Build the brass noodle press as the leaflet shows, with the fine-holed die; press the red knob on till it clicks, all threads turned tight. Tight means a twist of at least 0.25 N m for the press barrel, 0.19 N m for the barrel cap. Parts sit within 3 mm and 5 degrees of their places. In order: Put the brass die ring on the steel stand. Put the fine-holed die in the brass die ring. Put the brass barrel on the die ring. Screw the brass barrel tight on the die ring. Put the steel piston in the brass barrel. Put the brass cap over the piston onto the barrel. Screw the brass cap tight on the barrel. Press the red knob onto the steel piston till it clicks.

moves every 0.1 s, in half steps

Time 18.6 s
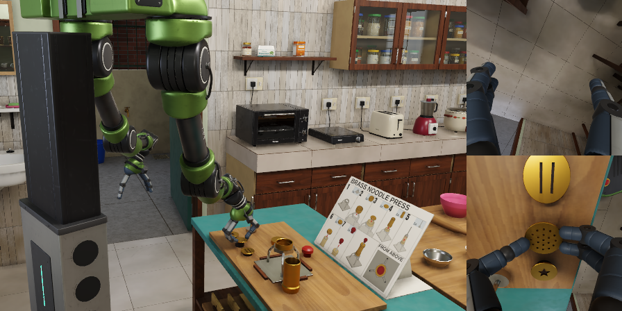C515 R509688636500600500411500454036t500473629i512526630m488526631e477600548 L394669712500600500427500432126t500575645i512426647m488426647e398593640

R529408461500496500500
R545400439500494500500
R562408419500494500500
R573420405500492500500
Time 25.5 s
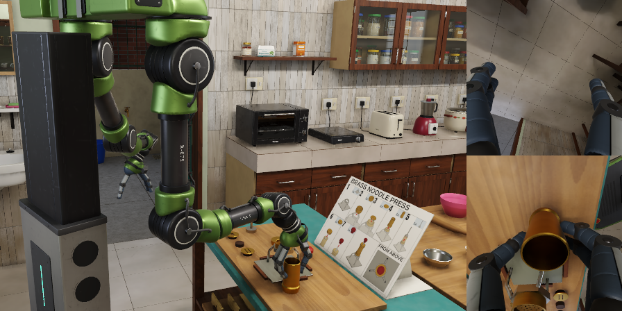C515 R546677561500600500407500463043t500469645i512530646m488530646e464613499 L394669712500600500427500432126t500575645i512426647m488426647e398593640

Ri500490498
hold
R500496497 L500492497
R500484497e502484501 L500482497e500482503
R500472497e502470501 L500470497e500468503
R501466498e502464501 L500466497e500462503
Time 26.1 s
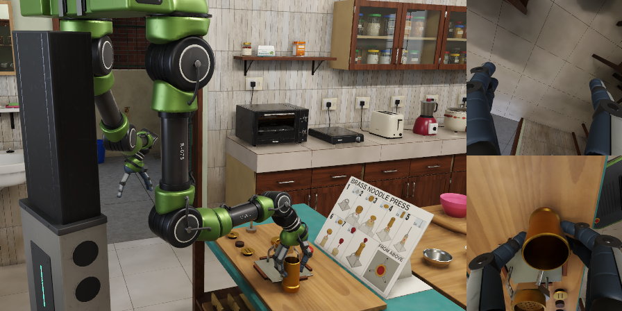C515 R546675561500600499407499463043t500470645i512530647m488530647e464611499 L394666712500600500427500432126t500575645i512426647m488426647e398591640

R500474497
R500484497
L500496497
hold
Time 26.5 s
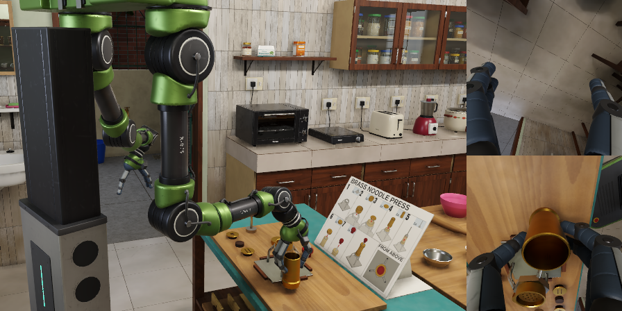C515 R546672561500600500407500463043t500470645i512530647m488530647e464608499 L394664712500600500427500432126t500575645i512426647m488426647e398588640

hold
R500478500
R499456502
R498426509500496500500
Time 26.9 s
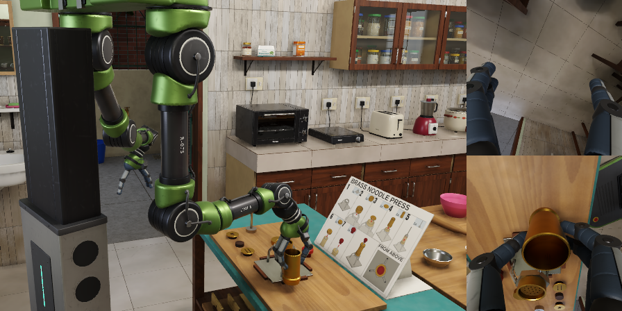C515 R546668561500600500407500463043t500470645i512530647m488530647e464608499 L394664712500600500427500432126t500575645i512426647m488426647e398588640

R497406518500494500500
R496394542500490500500
R494394568500486500500
R491412596500482500500
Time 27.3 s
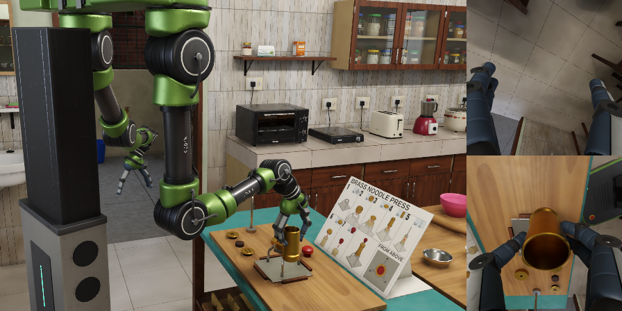C515 R546653568500600500409500458043t500470645i512530647m488530647e467608502 L394664712500600500427500432126t500575645i512426647m488426647e398588640

R491436613502480501500
R491466613502480501500
R492486601502480501500
R492498574502484501500
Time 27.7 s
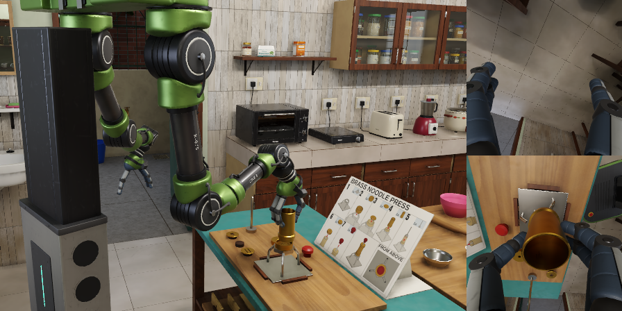C515 R544645589500600499416500446043t500470645i512530647m488530647e476607512 L395664712500600500427500432126t500575645i512426647m488426647e398588640

R496502549503488500500
R496500525501492498500
R498498509
hold
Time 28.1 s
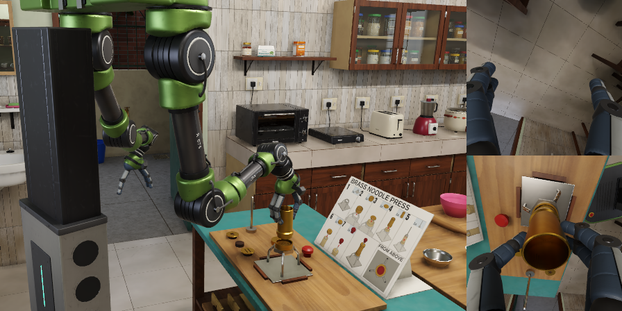C515 R544646594500600500418500443043t500470645i512530647m488530647e478607516 L394664712500600500427500432126t500575645i512426647m488426647e398588640

hold
R500502497502500501500
R498508496
R498514496
R498516496
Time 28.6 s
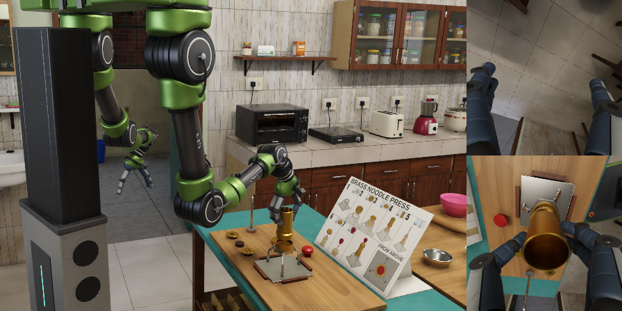C515 R544648594500600500418500443043t500470645i512530647m488530647e477607515 L394664712500600500427500432126t500575645i512426647m488426647e398588640

R498516496
R500514497
R500510497
R500508497
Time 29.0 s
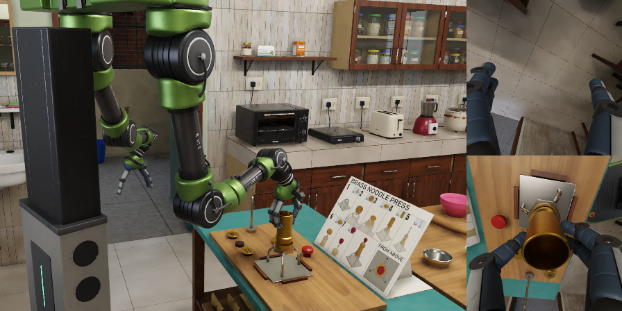C515 R544650594500600500418500443043t500470645i512530647m488530647e477607515 L394664712500600500427500432126t500575645i512426647m488426647e398588640

hold
Rt500512497m500489497
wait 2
R500498497
R500500497
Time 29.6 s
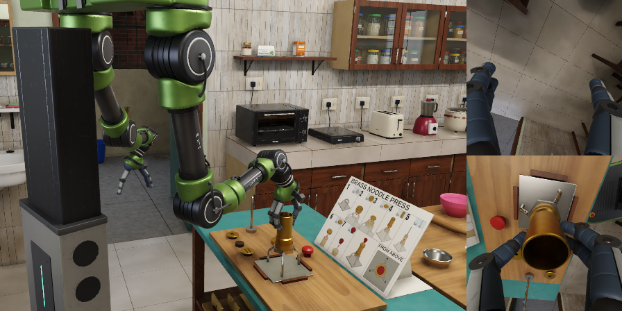C515 R544651593500600500418500443043t500470645i512530647m488530646e477607515 L394664712500600500427500432126t500575645i512426647m488426647e398588640

R500502497500508500500
R500502497500520500500
R498502496500542500500
R498502496500566500500
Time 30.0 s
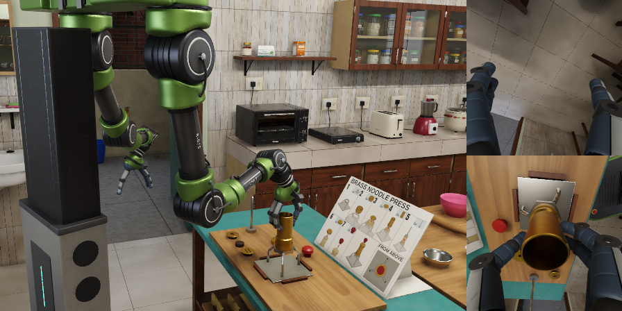C515 R544652593500600500412500452043t500470645i512529646m488529646e477607515 L394664712500600500427500432126t500575645i512426647m488426647e398588640

R500500497500586500500
R500500497500600500500
R500500497500608500500
R500502497500610500500
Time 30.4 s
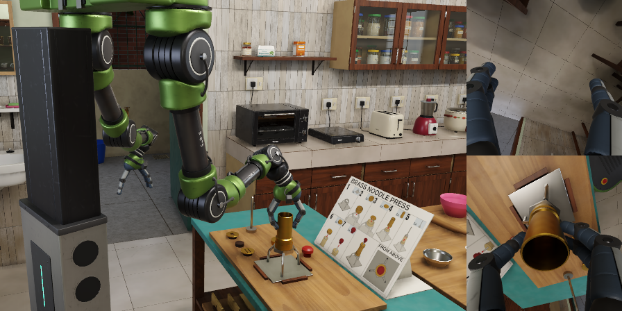C515 R544652593499600501400499504043t500469645i512529646m488529646e480605521 L394664712500600500427500432126t500575645i512426647m488426647e398588640

R498500499498612499500
R498500499498612499500
R498500499498602499500
R500502497500586500500
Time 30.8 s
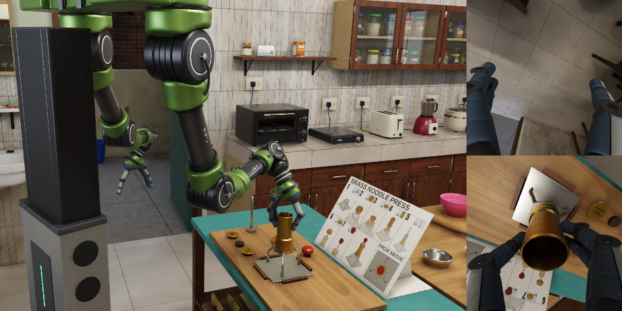C515 R544652593500600501418500558043t500469645i512529646m488529646e485602530 L394664712500600500427500432126t500575645i512426647m488426647e398588640

R500502497499562502500
hold
R500500497499514502500
hold
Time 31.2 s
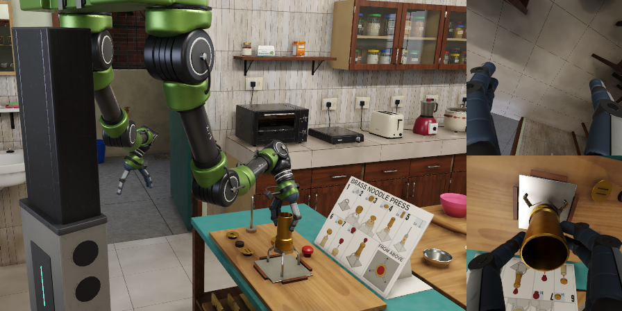C515 R544652593500600500442500582043t500469645i512529646m488529646e487600534 L394664712500600500427500432126t500575645i512426647m488426647e398588640

hold
R500496497
hold
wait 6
Rm500491498 L502496497t500499500i500501500m500501500
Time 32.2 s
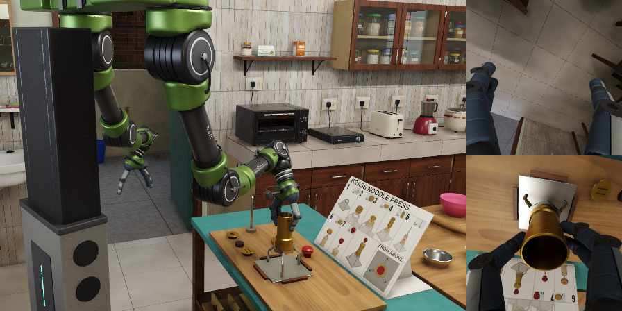C515 R544652593500600500443500582043t500469645i512529646m488529646e487600534 L394664712500600500427500432126t500575645i512426647m488426647e398588640

R500502497t500506499i500496499m500496499 L516496502508496503500t500491500i500509500m500509500
Rt500499500i500501500m500501500 L537494507517492508500t500488500i500512500m500512500
R500492497501500498500t500498500i500502500m500502500 L570488513532484511500t500489500i500511500m500511500
R500476497504496495500t500497500i500503500m500503500 L604480518546476515500t500489500i500511500m500511500
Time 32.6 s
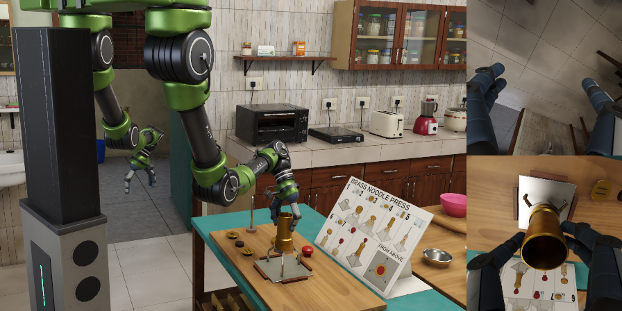C515 R543652593500600500443500582046t500467645i512530646m488531646e487600534 L400663714496600508430503429109t500564646i512438647m488438647e401590638

R500456497506494495500t500497500i500504500m500504500 L632470516558468513500t500489500i500511500m500511500
R501438496509490492500t500493500i500507500m500507500 L649460511564464511500t500489500i500511500m500511500
R510420503509490492500i500507500 L657452497568460503500t500497500i500502500m500502500
R529408511507490490500t500496500 L656446484567456497500t500485500i500511500m500511500
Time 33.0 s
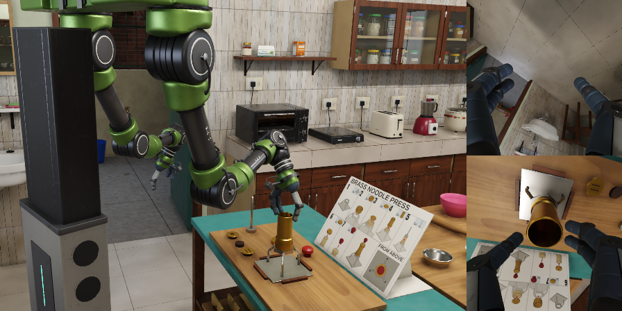C515 R545640594505600505438499579060t500461645i512537646m488537646e486601532 L427656717483588545447530421086t500552646i512449647m488449647e410594628

R562406524m500502500 L653444469566454489500t500498500i500501500m500501500
R596412529500500497500 L651444455560452483500t500486499i500512500m500512500
R624422525495506504500 L646444441555450476500t500504500i500499500m500499500
R636432514491512508500 L643448429550450470500t500504500
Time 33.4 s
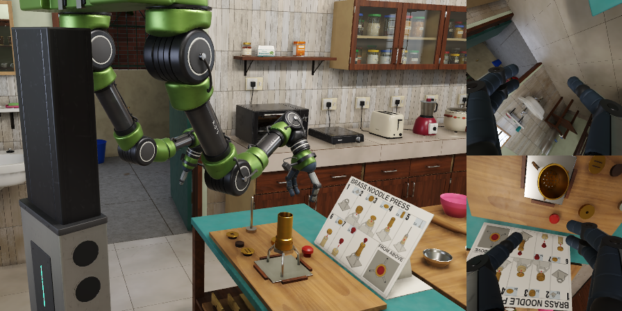C515 R561626599505600504438500579061t500460645i512539646m488538646e495595541 L453646710474570567474562426072t500544646i512456647m488456647e418597618

R643436499489516512500 L638452415543450465500
R642438483489518514500 L630458402537450463500
R640438469490516513500 L623464392530448460500
R639438461493514512500 L618470386524448458500
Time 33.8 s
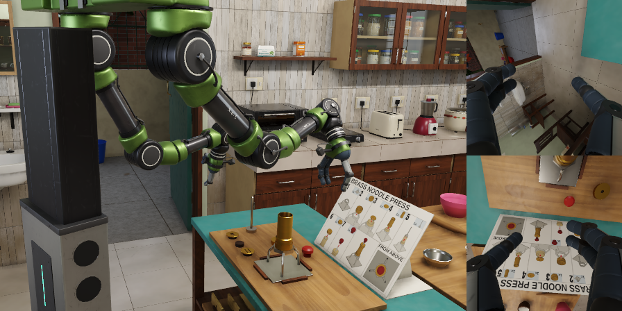C515 R586616596497600498446500584061t500460645i512539646m488538646e515578551 L475639694467561572510578439079t500549646i512453647m488453647e424598610

R633438449494514511500 L612478379516450455500
R626438442496512509500 L608484376511452456500
R604444438497512508500 L603490372503454455500
R580454442498510506500 L600494370498454459500
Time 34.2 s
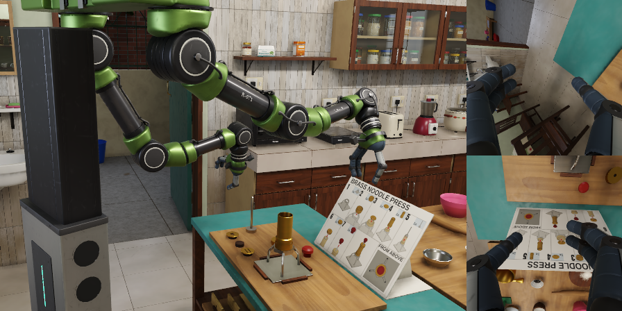C515 R607606587490599495453499588061t500460645i512539646m488538646e533557553 L495637673464565566546575452079t500549646i512453647m488453647e430597604

R549468457 L595498366493456460500
R524480475 L593500365489458462500
R506490489 L589500364485458464500
R498494496500500500500 L587502363481460466500
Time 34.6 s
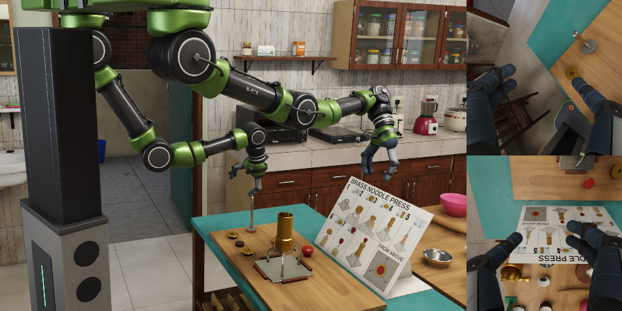C515 R612603583489599495455499589061t500460645i512539646m488538646e538550551 L511637649464577553572559463079t500549646i512453647m488453647e436595599

L584500363478462466500
L584500360475464469500
L579498360473464473500
L579494360472464474500
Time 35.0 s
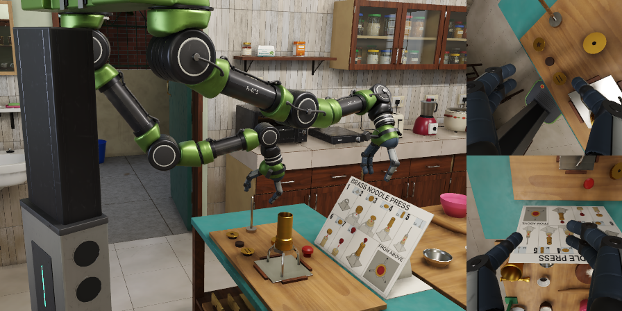C515 R612603583489599495455499589061t500460645i512539646m488538646e539549551 L526638625469589533588540473079t500549646i512453647m488453647e442592594

L578492358468466476500
L575488362468468479500
L566486375469472482500
L553486395474476485500
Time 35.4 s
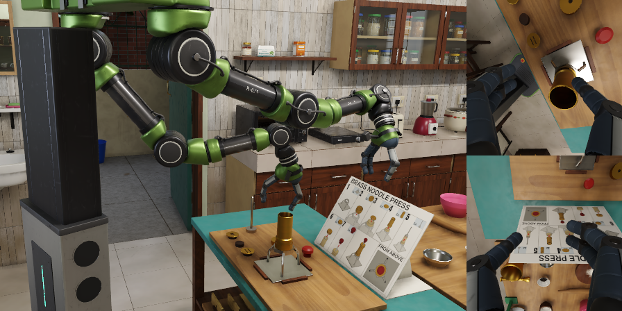C515 R612603583489599495455499589061t500460645i512539646m488538646e539549551 L539636601476596512595526485079t500549646i512453647m488453647e449588589

L539488424480482490500
L524490451485488494500
L511494476
L503496490
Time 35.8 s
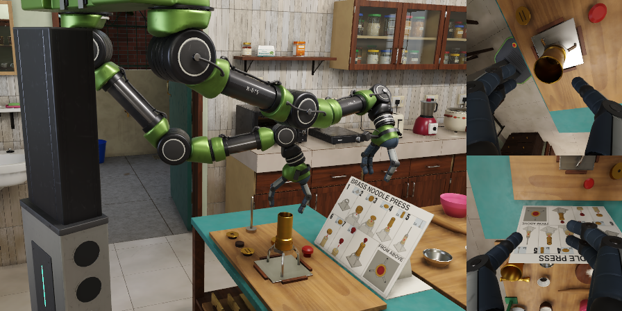C515 R612603583489599495455499589061t500460645i512539646m488538646e539549551 L544635593479598503597521489079t500549646i512453647m488453647e452586587

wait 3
R494498498
hold
R490498500 L494498501
R487496500 L493498502
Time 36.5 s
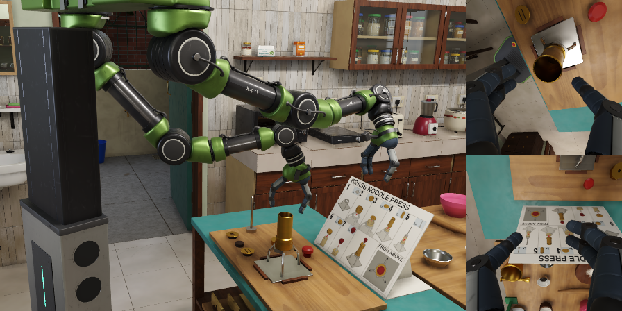C515 R612603583489599495455499589061t500460645i512539646m488538646e538549551 L544635593479598502597521489079t500549646i512453647m488453647e452586587

hold
hold
hold
hold
L497508500t500499500i500502500m500502500
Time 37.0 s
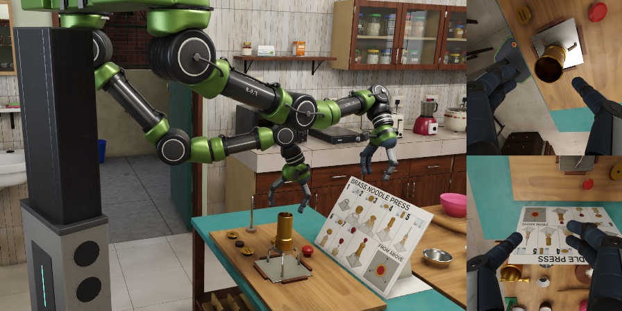C515 R611603583489599495455499589061t500460645i512539646m488538646e538551551 L544635593479598502597521489079t500549646i512453647m488453647e452586587

L496520502501500498500t500496500i500504500m500504500
L498532503
L498538503501498498500t500496500i500504500m500504500
L498540503t500496500i500504500m500504500
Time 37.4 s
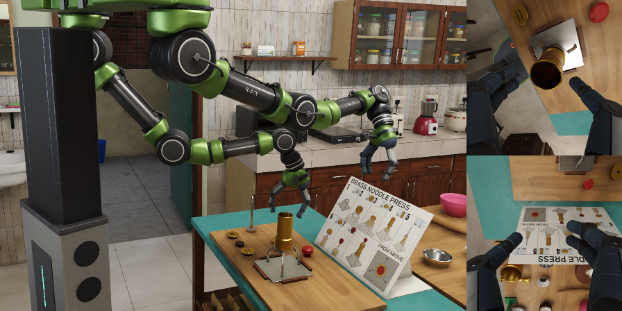C515 R611603583489599495455499589061t500460645i512539646m488538646e538551551 L544640593479598502597521490071t500545646i512456647m488456647e452586587

L496540502t500496500i500504500m500504500
L496538502t500496500i500505500m500505500
L497536500t500495500i500505500m500505500
L497528500t500495500i500505500m500505500
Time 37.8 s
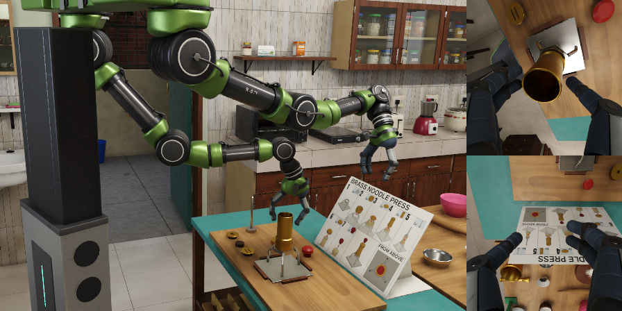C515 R611603583489599495455499589061t500460645i512539646m488538646e538551551 L544647594479598502597521490060t500539646i512462647m488462647e451587587

L496520499t500495500i500505500m500505500
L496512499t500495500i500505500m500505500
L496504499500504500500t500494500i500506500m500506500
L497500498500516500500t500494500i500506500m500506500
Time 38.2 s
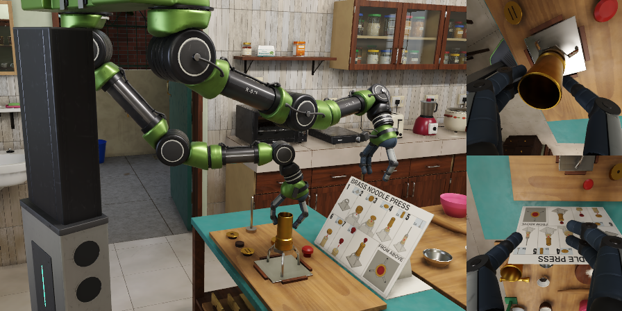C515 R611603583489599495455499589061t500460645i512539646m488538646e538551551 L544650593480598503597521490049t500534646i512467647m488467647e451587587

L497498498500534500500t500499499i500506499m500506499
L497498498500566500500t500498499i500501499m500501499
L494498498500594500500t500490497i500507498m500506498
L495498496500616500500t500481495i500512497m500512497
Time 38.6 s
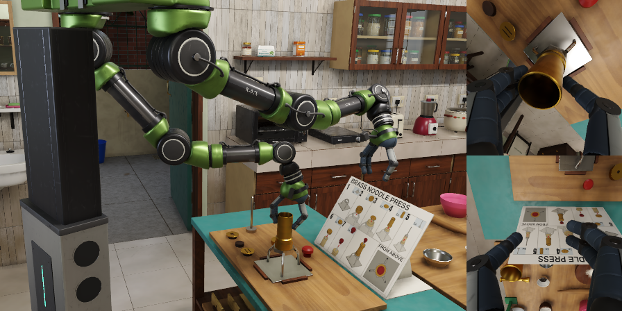C515 R611603583489599495455499589061t500460645i512539646m488538646e538551551 L544650593481598509589521459046t500533645i512470646m488470646e452586587

L494498498500628500500t500476493i500517496m500517496
L494498498500634500500
L493496500499636502500
L493496500499636502500
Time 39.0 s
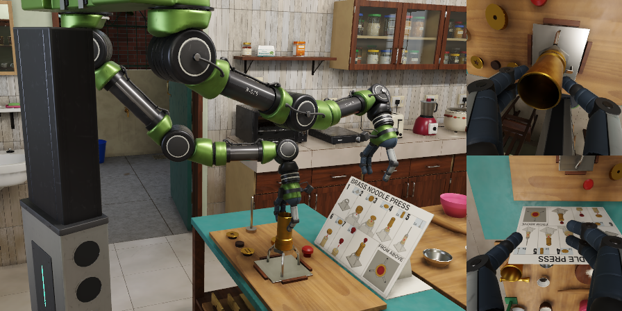C515 R611603583489599495455499589061t500460645i512539646m488538646e538551551 L544650593495598521526522406043t500531645i512471646m488471646e455584589

L493496500499636502500
L492498501500636500500
L492496501500636500500
L493496502502636501500
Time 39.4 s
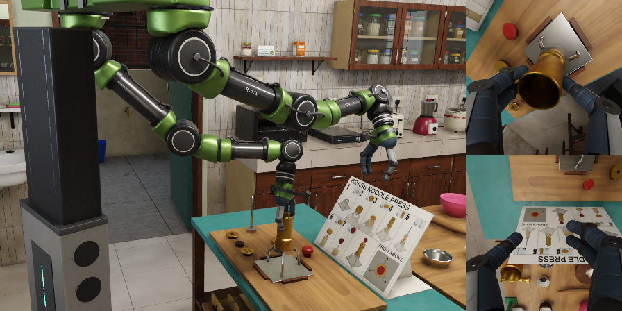C515 R611603583489599495455499589061t500460645i512539646m488538646e538551551 L543650593512598518450522416043t500531645i512471646m488471646e459579589

L493498502502634501500
L495496504502634501500
L494496505502636501500
L494496505503636502500
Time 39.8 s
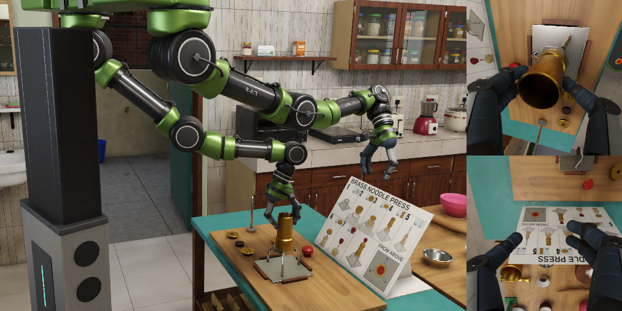C515 R611603583489599495455499589061t500460645i512539646m488538646e538551551 L543650593521598504405522477043t500531645i512471646m488471646e462576588

L495498504503636502500
L496498505502636501500
L496498505502636501500
L498498503501636498500
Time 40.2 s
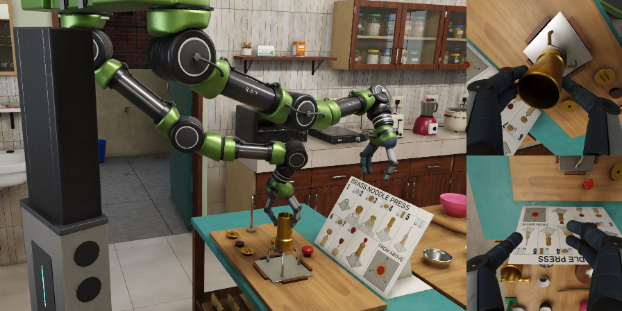C515 R611603583489599495455499589061t500460645i512539646m488538646e538551551 L543650594519598490413521544043t500531645i512471646m488471646e462576586

L498498503503636500500
L499498502503634500500
L499498502502634501500
L499498502500636500500
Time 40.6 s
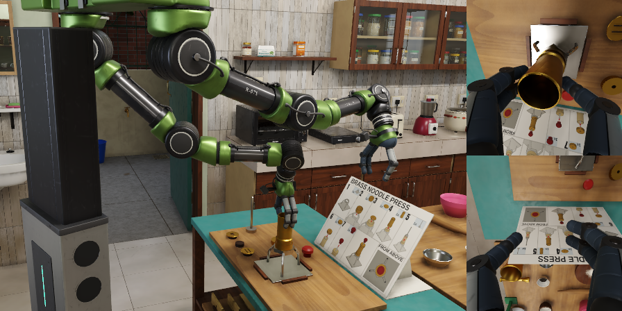C515 R611603583489599495455499589061t500460645i512539646m488538646e538551551 L544650594504598479480521596043t500531645i512471646m488471646e459580585

L500498500500636500500
L500498500501636498500
L498498499501634498500
L498498499501634498500
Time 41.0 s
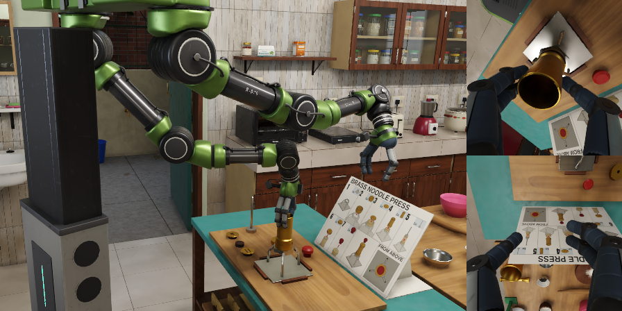C515 R611603583489599495455499589061t500460645i512539646m488538646e538551551 L544650594488598483555521581043t500531645i512471646m488471646e454584585

L498498499501632498500
L498498499501616498500
L498498499501592498500
L497498500500558500500
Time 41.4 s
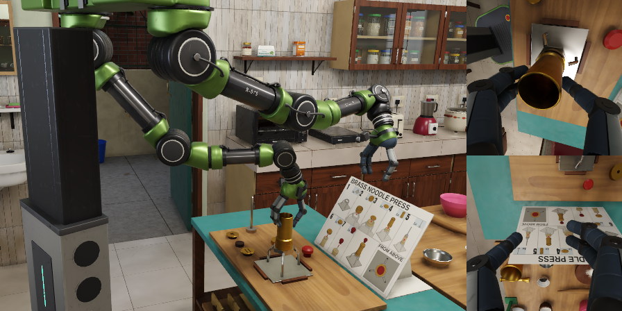C515 R611603583489599495455499589061t500460645i512539646m488538646e538551551 L544650593480598494593520531043t500531645i512471646m488471646e452586586

hold
hold
R496498499
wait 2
Lt500489498i500509498m500509498
L496498499498498499500t500499500i500501500m500501500
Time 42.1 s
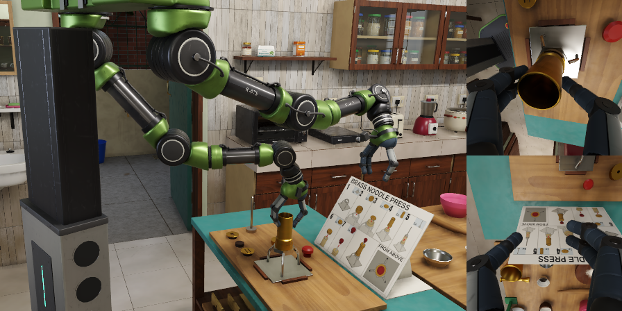C515 R611603583489599495455499589061t500460645i512539646m488538646e538550551 L544650594480598495595521524043t500531645i512471646m488471646e452586586

L494498501498484499500t500501500i500499500m500499500
L496498502500464500500t500502500i500497500m500497500
L495498504500432500500t500503500i500496500m500497500
L494498501500402500500t500505500i500494500m500494500
